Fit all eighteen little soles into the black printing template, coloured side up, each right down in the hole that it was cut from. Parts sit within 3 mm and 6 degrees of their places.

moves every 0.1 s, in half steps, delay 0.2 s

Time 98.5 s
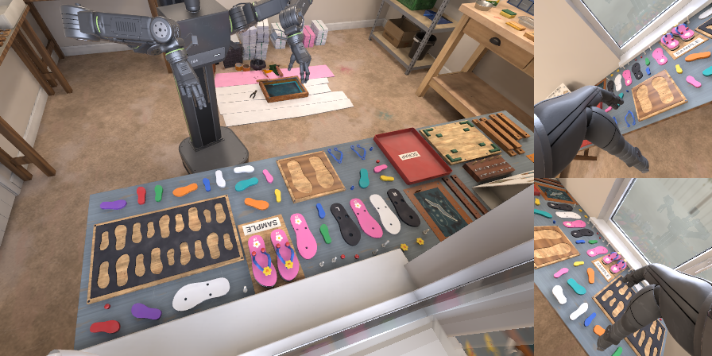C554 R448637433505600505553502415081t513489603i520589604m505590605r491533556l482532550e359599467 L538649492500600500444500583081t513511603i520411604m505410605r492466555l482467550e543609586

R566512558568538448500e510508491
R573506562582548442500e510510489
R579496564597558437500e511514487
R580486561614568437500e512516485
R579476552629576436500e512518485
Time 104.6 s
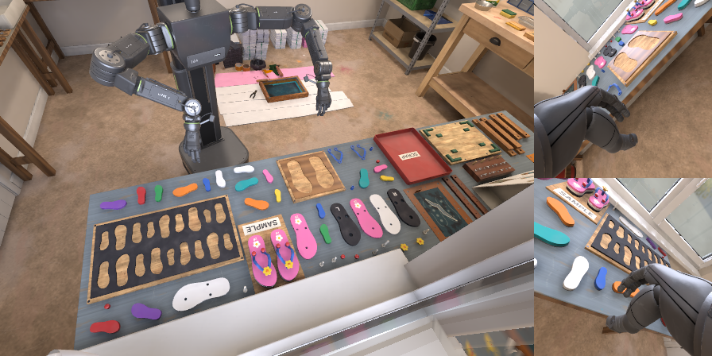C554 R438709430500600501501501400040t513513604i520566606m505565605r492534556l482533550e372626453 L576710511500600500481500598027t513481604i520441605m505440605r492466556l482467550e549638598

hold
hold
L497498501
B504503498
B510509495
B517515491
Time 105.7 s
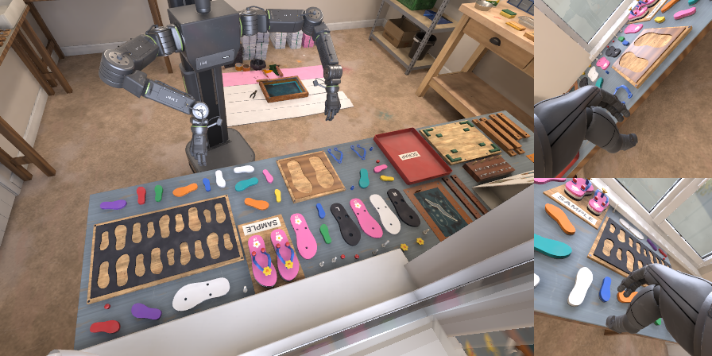C554 R446710425500600501496501400040t513513604i520566606m505565605r492534556l482533550e381626451 L588709500500600500486500599027t513481604i520441605m505440605r492466556l482467550e562638590

B550543475
B553545473
B555546472
B555547472
B554547472
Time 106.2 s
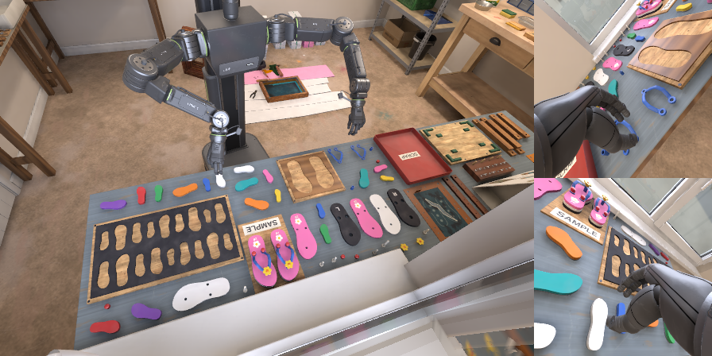C554 R467709412500600501486501401040t513513604i520566606m505565605r492534556l482533550e406626444 L616710472500600500496500600027t513481604i520441605m505440605r492466556l482467550e601638563

B553546473
B551543474
B548540476
B543537478
B537533481
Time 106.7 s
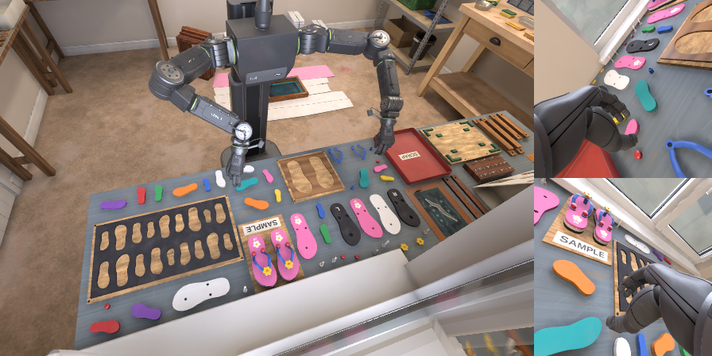C554 R486709397500600501477501403040t513513604i520566606m505565605r492534556l482533550e427626435 L640710443500600500505500600027t513481604i520441605m505440605r492466556l482467550e634638535

B532528483
B526522487
B519516490
B511510494
hold
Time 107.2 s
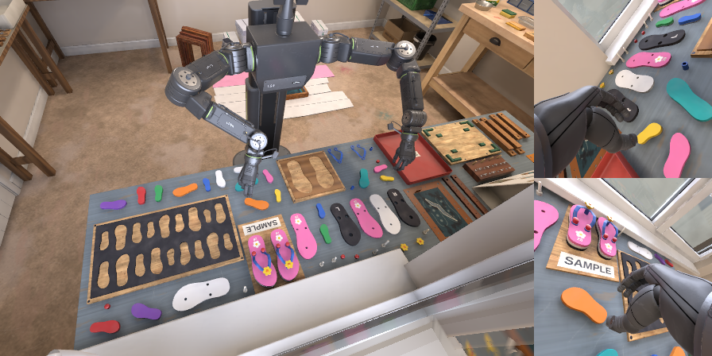C554 R497710388500600501472501404040t513513604i520566606m505565605r492534556l482533550e440626429 L652710425500600500511500599027t513481604i520441605m505440605r492466556l482467550e651638517

hold
hold
hold
hold
hold
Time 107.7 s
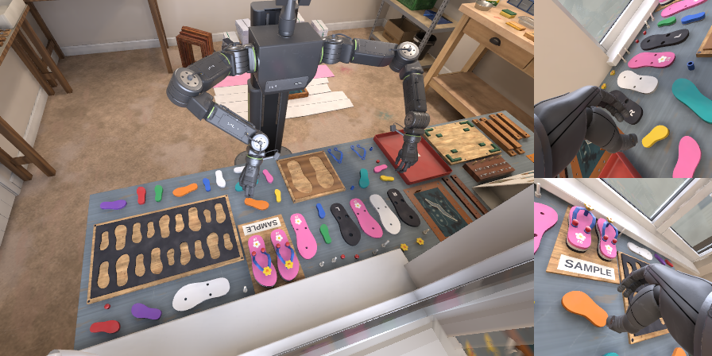C554 R496709388500600500471500404040t513513604i520566606m505565605r492534556l482533550e441626429 L653709424500600500511500599027t513481604i520441605m505440605r492466556l482467550e653638516

hold
hold
hold
L497498501
hold
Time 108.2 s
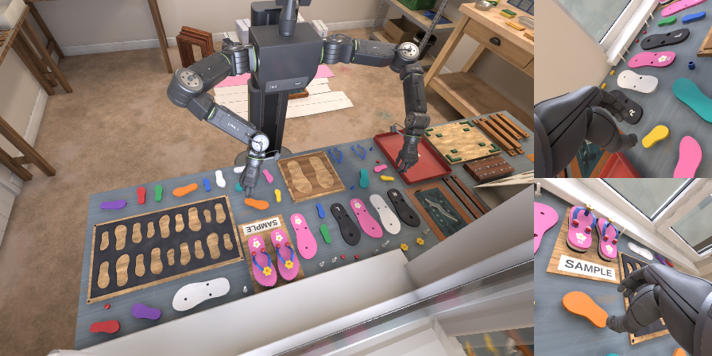C554 R497709388500600501471501404040t513513604i520566606m505565605r492534556l482533550e441626429 L653709424500600500511500599027t513481604i520441605m505440605r492466556l482467550e653638516

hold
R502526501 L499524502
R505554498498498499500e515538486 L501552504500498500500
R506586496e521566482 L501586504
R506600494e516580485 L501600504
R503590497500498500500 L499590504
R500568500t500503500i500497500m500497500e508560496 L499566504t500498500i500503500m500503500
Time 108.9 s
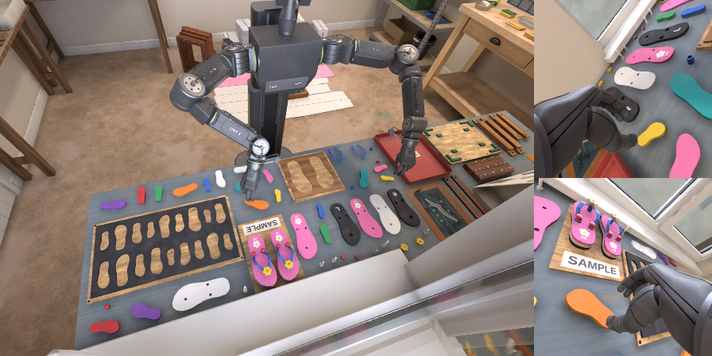C554 R498719387500600500472500404040t513513604i520566606m505565605r492534556l482533550e443634426 L653719424500600500511500599027t513481604i520441605m505440605r492466556l482467550e652642512

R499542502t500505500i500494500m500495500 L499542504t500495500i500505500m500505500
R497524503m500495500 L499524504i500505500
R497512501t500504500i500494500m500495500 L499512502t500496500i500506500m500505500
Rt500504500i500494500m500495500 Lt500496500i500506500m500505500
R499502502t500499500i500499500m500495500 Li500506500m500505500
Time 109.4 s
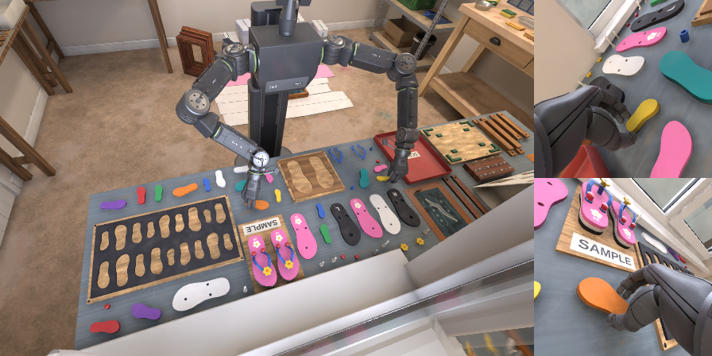C554 R498731387500600500473500404031t513517605i520561606m505560605r492534556l482533550e445643426 L653731424500600500510500599018t513476604i520446605m505445605r492466556l482467550e651646509

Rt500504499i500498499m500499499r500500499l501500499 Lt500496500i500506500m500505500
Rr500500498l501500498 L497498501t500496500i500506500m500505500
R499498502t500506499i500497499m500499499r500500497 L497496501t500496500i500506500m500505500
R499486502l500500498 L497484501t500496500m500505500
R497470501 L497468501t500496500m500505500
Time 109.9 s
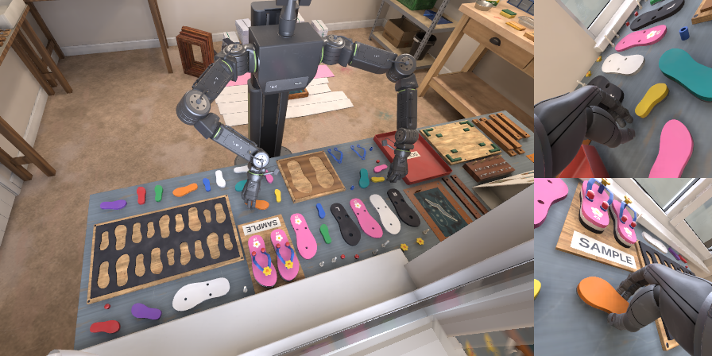C554 R498731387500600500473500404028t513518604i520559605m505558605r492534554l482533549e445643426 L653731424500600500510500599005t513471604i520455606m505453605r492466556l482467550e651646509

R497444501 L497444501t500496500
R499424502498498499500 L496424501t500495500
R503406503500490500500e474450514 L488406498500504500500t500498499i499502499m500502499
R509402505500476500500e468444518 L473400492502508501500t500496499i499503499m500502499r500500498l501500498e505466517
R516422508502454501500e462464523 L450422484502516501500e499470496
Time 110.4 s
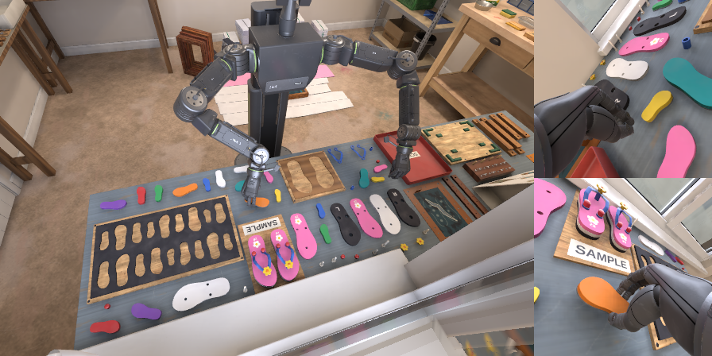C554 R498722387500600500473500404028t513518604i520558605m505558605r492534553l482533548e441637428 L653722424500600500511500599000t513466605i520458606m505458606r492466556l482467550e652642513

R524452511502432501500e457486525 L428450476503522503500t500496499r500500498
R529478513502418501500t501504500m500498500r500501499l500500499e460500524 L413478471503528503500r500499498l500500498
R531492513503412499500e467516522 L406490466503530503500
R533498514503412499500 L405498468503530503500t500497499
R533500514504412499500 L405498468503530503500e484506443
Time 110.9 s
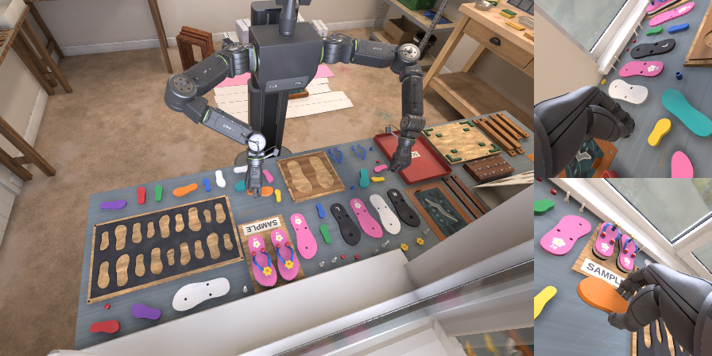C554 R503710388499600501512501401027t513518604i520558605m505558605r492534552l482533547e433633432 L641710420499600501524499597000t513466605i520458605m506458605r492466553l482467548e651637509

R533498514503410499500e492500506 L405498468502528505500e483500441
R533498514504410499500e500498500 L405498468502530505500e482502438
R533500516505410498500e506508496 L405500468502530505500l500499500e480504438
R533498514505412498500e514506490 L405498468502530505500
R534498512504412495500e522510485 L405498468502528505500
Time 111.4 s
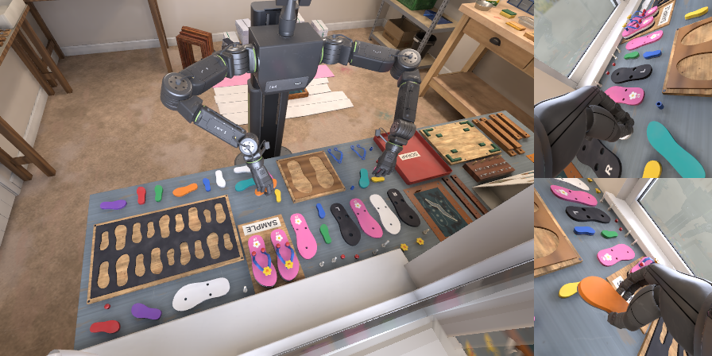C554 R509710391497600503569505428027t513518605i520558605m505558605r492535552l482533547e431634433 L622710413497600504544497590000t513466605i520458605m506458605r492466552l482467547e648638498

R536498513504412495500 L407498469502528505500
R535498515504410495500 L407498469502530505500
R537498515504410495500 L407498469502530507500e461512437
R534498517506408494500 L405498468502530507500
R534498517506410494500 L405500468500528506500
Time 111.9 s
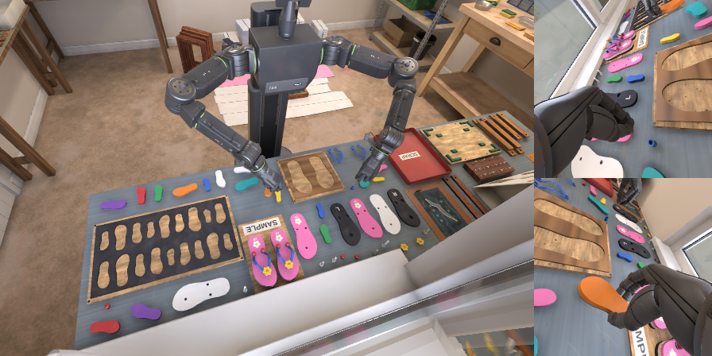C554 R516710394496600504598505482027t513518605i520558605m505558605r492535552l482533547e437638430 L602710406495600507562497579000t513466605i520458605m506458605r492465552l482466547e641641485

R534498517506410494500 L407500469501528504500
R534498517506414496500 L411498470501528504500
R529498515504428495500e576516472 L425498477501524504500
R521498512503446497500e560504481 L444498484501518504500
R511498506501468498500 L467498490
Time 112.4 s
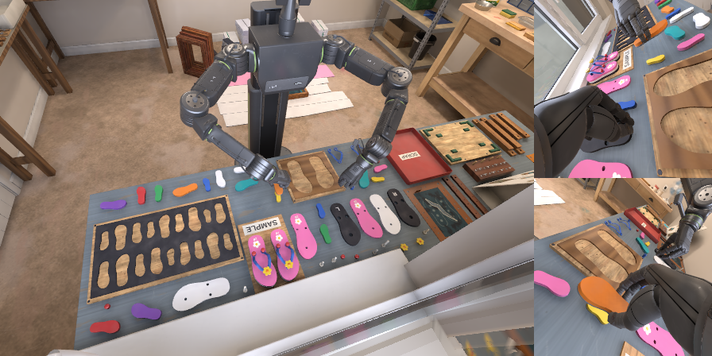C554 R523710396496600506590501543027t513518605i520558605m505558605r492535552l482533547e450645424 L583710399493599510577499564000t513466605i520458605m506458605r492465552l482466547e632644473

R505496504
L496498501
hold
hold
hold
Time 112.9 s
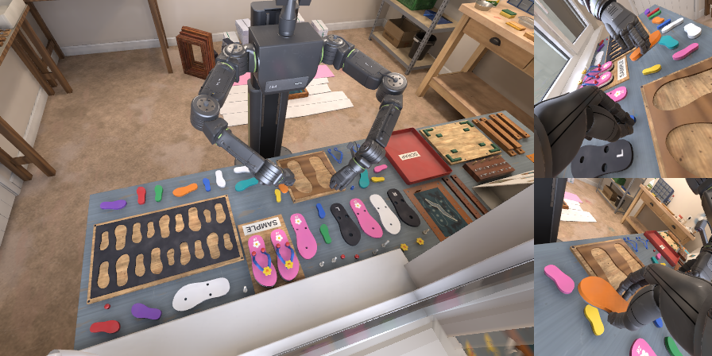C554 R525710397496600506580500560027t513518605i520558605m505558605r492535552l482533547e455645422 L578710397492599511580500559000t513466605i520458605m506458605r492465552l482466547e629645470

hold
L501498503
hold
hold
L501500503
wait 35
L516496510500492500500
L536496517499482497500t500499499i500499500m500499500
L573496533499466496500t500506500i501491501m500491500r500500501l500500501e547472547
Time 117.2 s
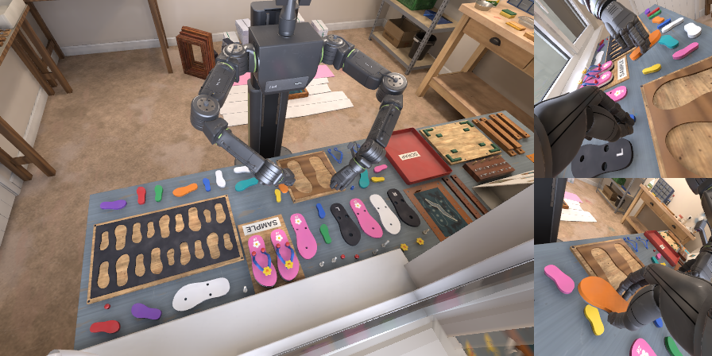C554 R525710397496600506580500560027t513518605i520558605m505558605r492535552l482533547e455645422 L578710398492599511580500560000t513466605i520458605m506458605r492465552l482466547e629646471

L605498544500452494500t500513500i500489500m500485500r500500502l500501502e559458566
L625498553500442494500t500514500i500483501m500485500l501501503
L633498556498438493500i500489499r500500502
L632498558499438491500l500500501
R499500502 L633498556499438491500i500498499r500501501
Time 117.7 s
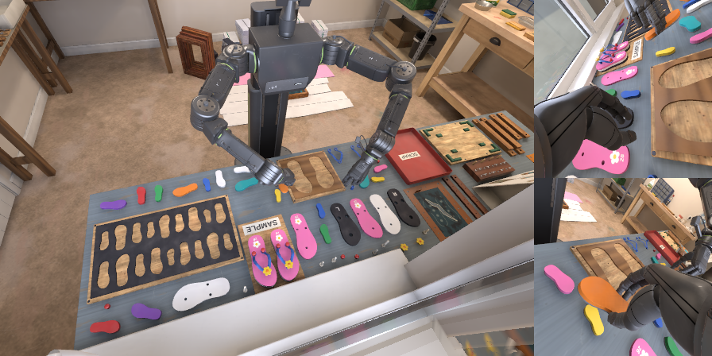C554 R525709397496600506580500560027t513518605i520558605m505558605r492535552l482533547e455645422 L599709405493599507556498583024t513479604i520443606m506442605r492465554l482467550e641638485

L633498556497436490500e541488593
L633500556496436492500e537506594
L633510556494436492500e530520587
L627520554494438492500e523524578
L605536546496450492500
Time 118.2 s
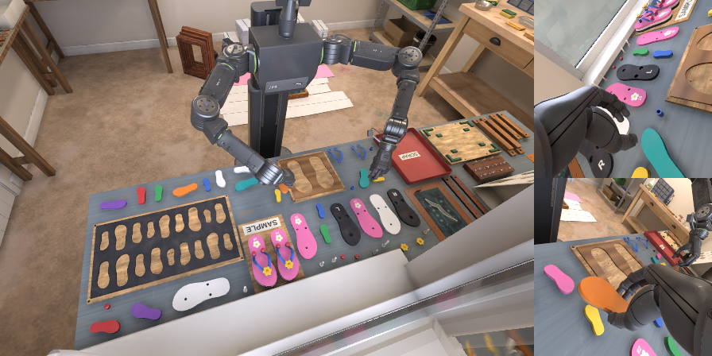C554 R525710397496600506580500560027t513518605i520558605m505558605r492535552l482533547e455645422 L627710416496600503514498599027t513481604i520441605m506441605r492466555l482467550e650636505

L577544534498462493500
L546534521499478496500
L520520509
hold
L499500502
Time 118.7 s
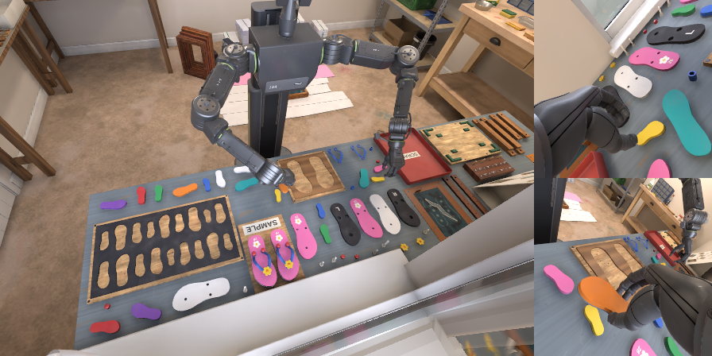C554 R526710397496600506580500560027t513518605i520558605m505558605r492535552l482533547e455645422 L643717423500600500489500599027t513481604i520441605m506441605r492466555l482467550e652640513

hold
hold
hold
hold
R497500501 L496498501
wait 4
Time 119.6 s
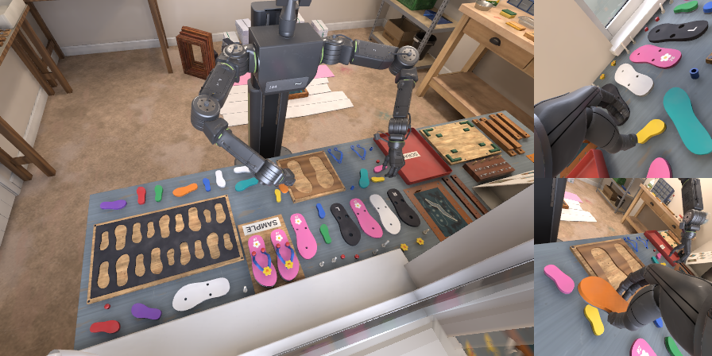C554 R525710397496600506580500560027t513518605i520558605m505558605r492535552l482533547e455645422 L643717423500600500488500599027t513481604i520441605m506441605r492466555l482467550e652640512

R499498504 L497512501
R499496504498500499500 L495528502498502499500
R501496504 L493544502
R501498504496500499500 L493554502
L495554502
L497548503t500497500i500502500m500503500
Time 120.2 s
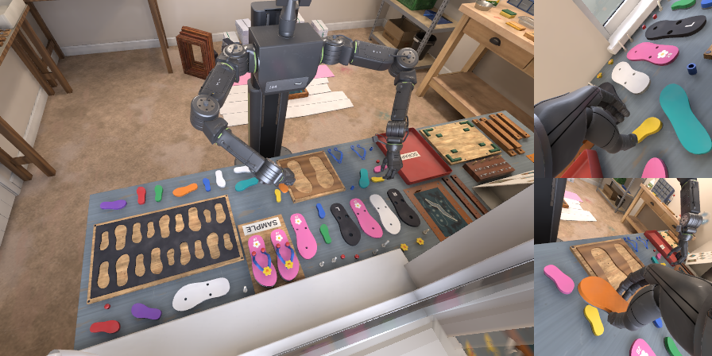C554 R526709398496600505580500560027t513518605i520558605m505558605r492535552l482533547e454645422 L642723423500600500489500599027t513481604i520441605m506441605r492466555l482467550e652642511

L499534502t500495500i500504500m500505500
L497522501m500505500
L497512501t500496500i500504500m500505500
Lt500497500i500504500m500505500
Lt500502500i500504500m500503500
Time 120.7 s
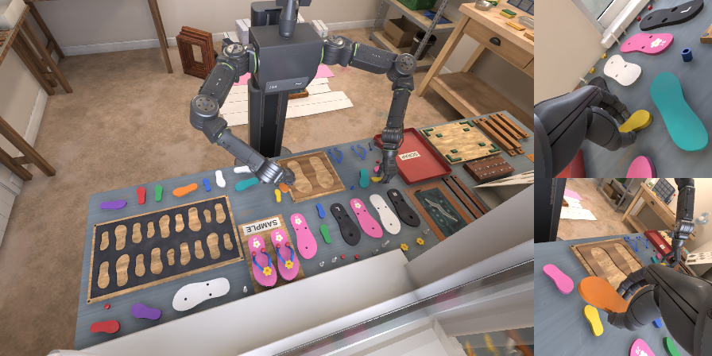C554 R526710398496600504580501560027t513518605i520558605m505558605r492535552l482533547e454645423 L642731423500600500489500599018t513476604i520445605m506446605r492466555l482467550e651646508

Lt500499500i499500500
Lt500496499i500499500r500500498l501500499
L499496502t500494499i500501500l501500498
L499486502r500500498
L499470502m499502499r500499498l500500498
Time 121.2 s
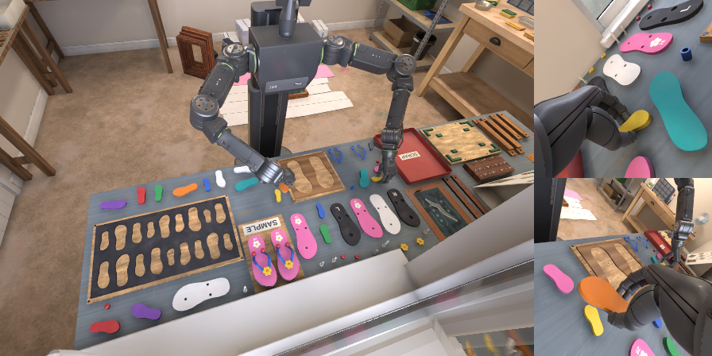C554 R526710398496600504580500560027t513518605i520558605m505558605r492535552l482533547e454645423 L642731423500600500489500599016t513476604i520446605m506448606r492466554l482467549e651646508

L497444501e505470510
L494422500500502500500l500499499
L477404492500510500500
L455400484502520501500
L412422466503540503500
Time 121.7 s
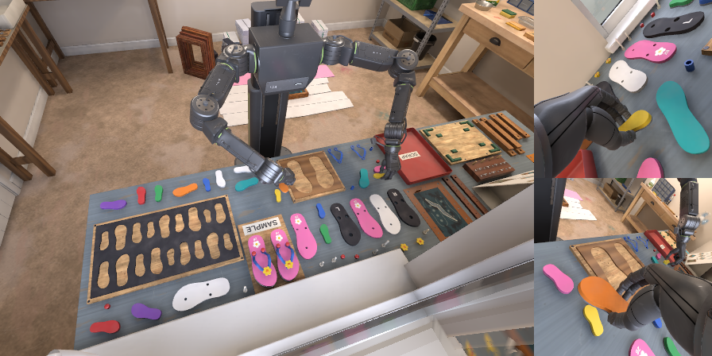C554 R526710398496600505580500560027t513518605i520558605m505558605r492535552l482533547e454645423 L641720422500600499490501600015t513475604i520447606m505448606r492465552l482466547e652641511

L375452451507558505500
L350478440506570506500
L338490436506576508500e460500386
L336496435505576510500e451514383
L334498434504576512500e441526381
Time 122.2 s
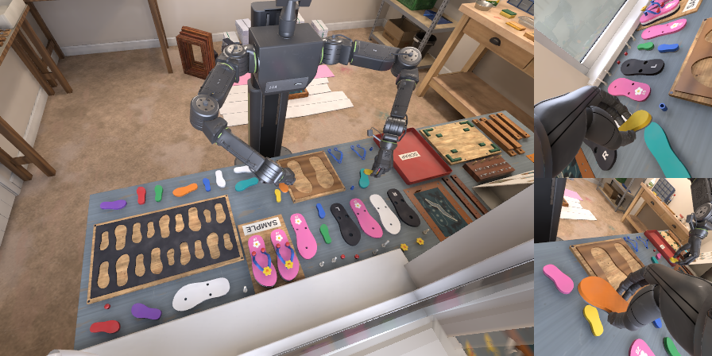C554 R526710398496600505580500560027t513518605i520558605m505558605r492535552l482533547e454645423 L618710413498600504528497596015t513475604i520447606m505448605r492465552l482466547e648637499

L334500436502576513500e428542381
L339500438502574513500
L365498450500562511500
L400500464501546509500
L443500482500526506500
